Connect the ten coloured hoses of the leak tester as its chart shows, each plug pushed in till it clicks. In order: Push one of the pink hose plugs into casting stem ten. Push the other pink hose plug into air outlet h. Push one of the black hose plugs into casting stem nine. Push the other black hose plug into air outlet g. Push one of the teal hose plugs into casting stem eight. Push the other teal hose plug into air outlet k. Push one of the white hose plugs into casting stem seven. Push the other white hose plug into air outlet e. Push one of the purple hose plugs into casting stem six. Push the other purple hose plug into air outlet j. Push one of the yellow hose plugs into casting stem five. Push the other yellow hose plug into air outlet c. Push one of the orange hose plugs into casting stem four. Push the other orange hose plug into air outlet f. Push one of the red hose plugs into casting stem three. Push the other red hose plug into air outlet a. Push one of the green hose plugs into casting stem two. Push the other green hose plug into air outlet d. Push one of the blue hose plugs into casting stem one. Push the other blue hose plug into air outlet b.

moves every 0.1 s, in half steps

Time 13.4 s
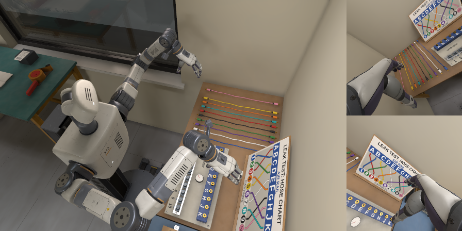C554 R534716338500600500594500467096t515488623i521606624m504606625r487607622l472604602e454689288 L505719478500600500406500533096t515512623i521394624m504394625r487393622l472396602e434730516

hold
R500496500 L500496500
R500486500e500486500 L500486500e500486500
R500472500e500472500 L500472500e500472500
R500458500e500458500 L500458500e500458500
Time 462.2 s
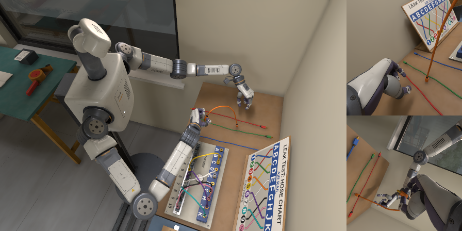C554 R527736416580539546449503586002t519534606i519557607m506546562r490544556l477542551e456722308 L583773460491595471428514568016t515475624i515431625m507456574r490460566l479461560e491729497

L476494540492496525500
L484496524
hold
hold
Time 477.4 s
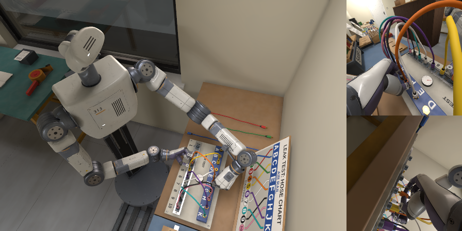C554 R507788377575513435566491575002t518535606i519557607m506546561r490544554l477543549e381764358 L530780349465592518559507580002t515465624i516442625m507455562r490457556l478458551e516734422

R497516500502500491500t503512494i503487492r500500501l501500501
Rt503515492i501484490m500500501
Rt504518490i499482487
Rt505520488i503480486m500500501
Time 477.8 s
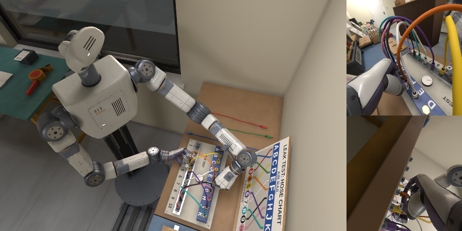C554 R506790378576511435565488575002t517535605i519557607m506546562r490544555l478542550e382764357 L530780349465592518559507580002t515465624i516442625m507455562r490457556l478458551e516734422

Rt506523486i505479484
Rt506525484i506477482
hold
L500502500502500501500t505473488i506526487m500501501
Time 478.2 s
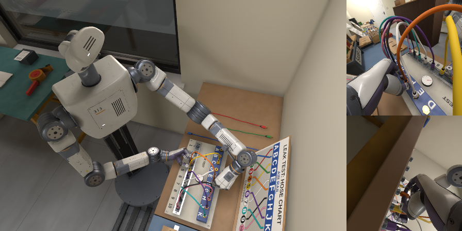C554 R506790378576511435566488575001t517535605i519557607m506546562r490544555l478542550e382764357 L530780349465592518559507580002t515465624i516442625m507455562r490457556l478458551e516734422

L501506498503500503500t506464481i507535480
L500508497t507463480i508535479
hold
L500506500t506464481i508536479m500499499
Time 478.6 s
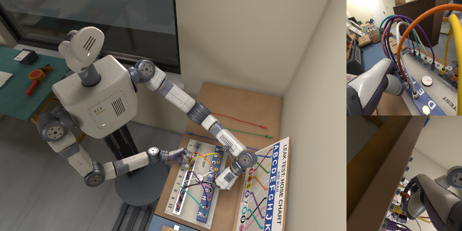C554 R506790378576511435566488575001t517535605i519557607m506546562r490544555l478542550e382764357 L530781349464591519559507580000t516464624i516442625m507456563r490457556l478458551e516734421

Lt505464481
hold
hold
R501510496497500500500 L500510500
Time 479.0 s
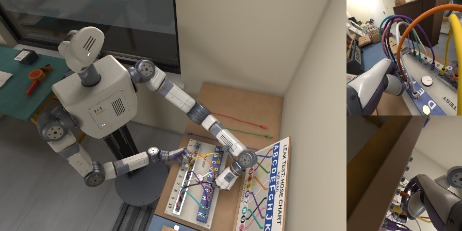C554 R506790378576511435566488575001t517535605i519557607m506546562r490544555l478542550e382764357 L530781349464591519559507580001t516464624i516442625m507455562r490457556l478458551e516734421

R498516493496500499500 L500516503
R498522490 L500522503
R498526487 L503526503
R496530486 L504528501
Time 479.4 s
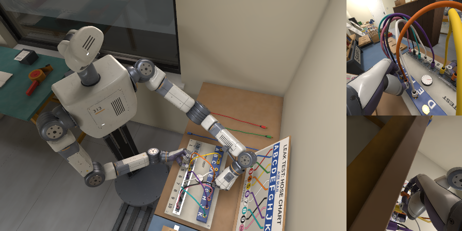C554 R506790377576508435565488575000t516536604i518557607m506546562r490544555l478542550e383763356 L530782350463591518559508580000t516464624i516442625m507455562r490457556l478458551e516734420

R496534486t505524484i506476482 L506532502
R496536483 L503534503
R497534482 L502534504
R496526483t506521486i507474480 L503526505
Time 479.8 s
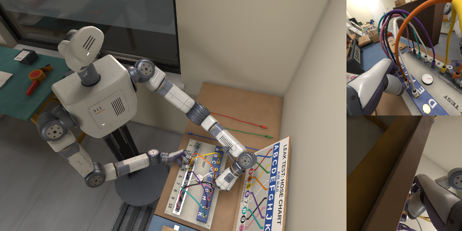C554 R506793377576509436565488575000t515539603i518560608m506546562r490544556l478542550e383763355 L530784349463591518559508580000t517463623i516441625m507455562r490457556l478458551e515734420

R496528480 L506526508
R495528482 L506526505
R492528485 L506526502
R494526489 L503524500
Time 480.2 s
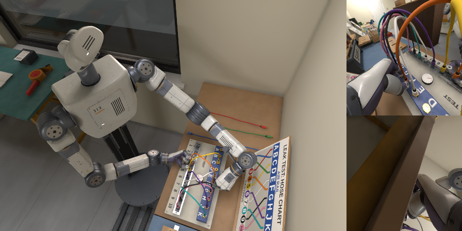C554 R506794376576509435565488575000t515541602i518562609m506546562r490544556l478542550e384763355 L531784349463591518559508580000t518462623i516440625m507455562r490457556l478458551e515733419

R495522493497502503500 L500522500
R498518493 L499518502
R502516491 L499514502503500500500
R502508494 L499510502
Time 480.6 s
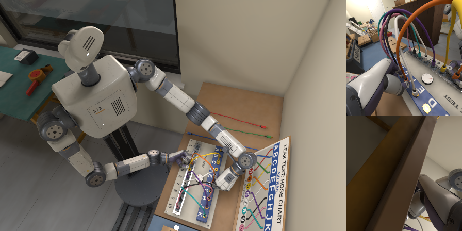C554 R506794376575508435566488575000t514541602i518561609m506546562r490544556l478542550e384763356 L530784349463591518559508580000t518462623i516440625m507455562r490457556l478458551e515734419

R501498498 L499508502
R501498498
R501498498
hold
hold
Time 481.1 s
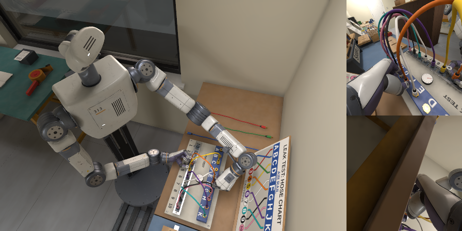C554 R506793377575509435566489575000t516540603i518561609m506546562r490544556l478542550e383763356 L530784349463591519559507580000t518462623i516440625m507455562r490457556l478458551e515734420

R500504497t504515491i505478486 L499504502t502473487i506529486
R500506497t501505497i501491496 L500500500t500490497i502511497
Rt500499500i500501500 L500500500t500501500i500499500
Rt501497501i500503500 Lt501503500i500497500
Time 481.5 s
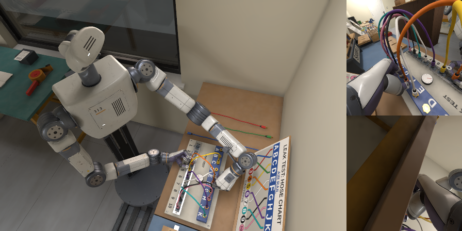C554 R506794377575509435566489575001t515538602i518562609m506546562r490544556l478542550e383763356 L530784349463591519559507580002t518464624i515438626m507455562r490457556l478458551e515734420

Rt501495502i500505500 Lt501504500i500496500
R498502499t501490504i499506499m500499505r500498504l500500503 L503498497
R488498511t501490503i499505498m500499506r500497506l500499504 L519488490t500503500i500499500m500500501
R475492523t501494502m500498508r500496505l501497506 L536478484498498499500t498503500m500500502r500500503l500501501
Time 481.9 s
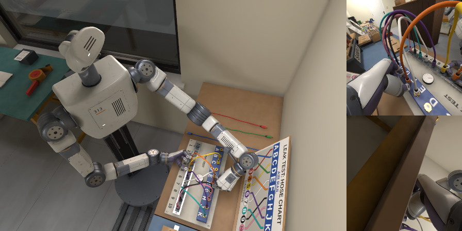C554 R505794377575509435566489575014t516528606i517569608m506544567r490541560l478542554e383763356 L533783348463591519559507580007t518467623i516435626m507455563r490457556l478458551e516733419

R458484532503500503500i500499499m500499507r500499505l500498503 L542468489498484499500t497503501m500501504r500503506l501502505
R451478531508500507500i500498500r500500504l501498504 L537468501498470499500t497503501m499501506r500501504l501502504
R457474518514502515500t500499500m500500503 L531468514500458497500m499503506r500503504l501502504
R466472499520502523500r500500502l501499503 L526468522500452497500m499501506r500502503l500501505
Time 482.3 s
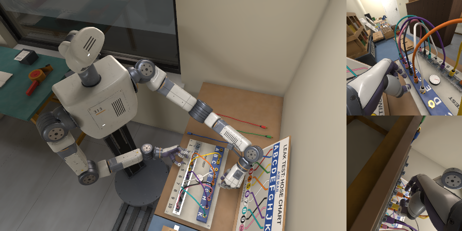C554 R496790382574518435567489573014t517527606i517567607m506543573r490540565l479539558e373765360 L540776348461592511541507591009t515471624i516435626m506457569r490460562l479461556e518732422

R475468483524502527500r500500502 L523470534498448499500m500500505r500502503l500500504
R480468477527500527500m500500501l500500501 L525472544498448499500r500500502
R481470476527500529500 L533474572498448499500
R480472477529500531500 L537476600498452499500m500500501r500499501
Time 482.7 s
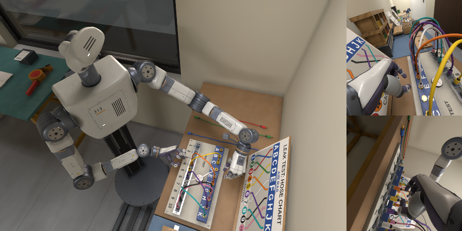C554 R492785378569540439569489571014t517527606i517567607m506543574r490540566l479539560e369764354 L544771356461592498512507599010t515471624i516435626m506457573r490461565l478461559e517738442

R479474479529502531500 L541482626498462499500m500500501r500499501
R480476480529502531500 L540488636498472499500
R480476480529502531500 L539492641498478499500r500500501
R480478477529502531500 L530496638497484497500
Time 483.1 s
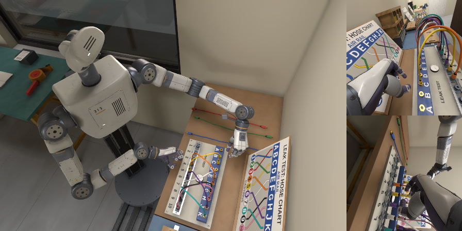C554 R487781374556566450572490568014t517527606i517567607m506543574r490540566l479539560e373760341 L553768385465593488488509599010t515471624i516435626m506457574r490460566l478461559e513738468

R480480474529502531500 L513498637494494492500
R480482474529502531500 L488500628490506484500
R480482477527500529500 L459502598486520474500
R480484477527500529500 L437504559484530470500
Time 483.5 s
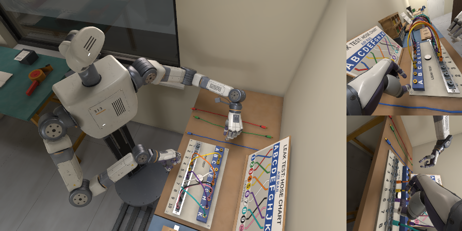C554 R483778370541584464574492567014t517527606i517567607m506543574r490540566l479539560e376754331 L550768407476595482495518598010t515471624i516435626m506457574r490460566l478461559e503736489

R480486474526502531500 L424508526482538469500
R483486471529502531500 L420508509484540470500
R484488475529502531500 L419508504484540470500
R484488475527502529500 L420508506484538470500
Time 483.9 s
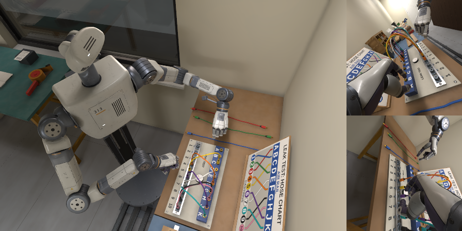C554 R479776366524595479576495565014t517527606i517567607m506543574r490540566l479539560e379749323 L537769409490597476522525594010t515471624i516435626m506457574r490460566l478461559e491739496

R483490480524502527500 L424508508485536471500
R485490481521500524500 L428508506486536474500
R486492482521500521500 L435508504487532475500
R490492481518500519500 L444508504487528478500
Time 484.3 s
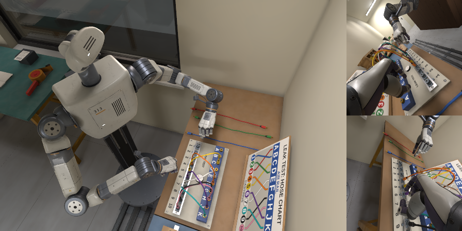C554 R475774363508599494577498564014t517527606i517567607m506543574r490540566l479539560e381745319 L523770410502595468548527583010t515471624i516435626m506457574r490460566l478461559e480741500

R490494484515502516500 L452506503489524482500
R492496488512500513500 L460504502492520485500
R495498493508500509500 L476502503495512490500
hold
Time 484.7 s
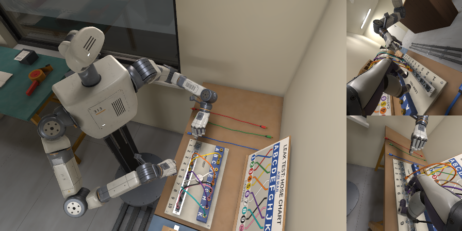C554 R473773360498600502577500564014t517527606i517567607m506543574r490540566l479539560e381743318 L515771410508592462562526574010t515471624i516435626m506457574r490460566l478461559e474742502

hold
hold
B500500502
B500500509
